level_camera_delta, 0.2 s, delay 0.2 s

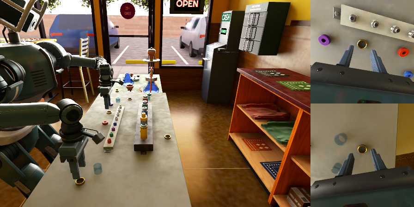R -241 448 490, 0 100 0, 3 0 -100, 45. L -268 454 1018, 0 100 0, 3 0 -100, 45. Base. Camera 506, 1 40 92, 100 -2 0

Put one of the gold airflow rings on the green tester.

R500500500500500500500 L502509501500500500500 B500500500
